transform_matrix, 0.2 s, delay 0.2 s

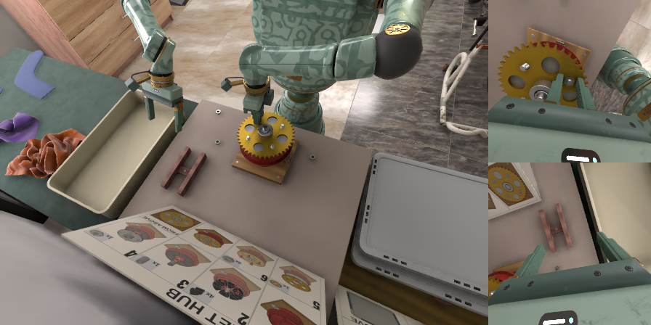R 540 -279 186, 44 -3 -90, -8 -100 0, 99. L 389 -33 147, 0 0 -100, -99 -11 0, 25. Base. Camera 842 193 755, -41 -28 -87, -43 90 -9
right matrix: 0.897 -0.080 0.435 0.540 -0.072 -0.997 -0.033 -0.279 0.437 -0.002 -0.900 0.186; gripper: 0.099
left matrix: 0.111 -0.994 -0.005 0.389 -0.994 -0.111 0.002 -0.033 -0.002 0.004 -1.000 0.147; gripper: 0.025
base: 0.000 0.000 0.000

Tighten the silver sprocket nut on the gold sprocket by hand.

right matrix: 0.897 -0.080 0.435 0.540 -0.073 -0.997 -0.033 -0.279 0.437 -0.002 -0.900 0.186
left matrix: 0.851 -0.526 -0.004 0.390 -0.526 -0.851 -0.003 -0.032 -0.002 0.004 -1.000 0.147
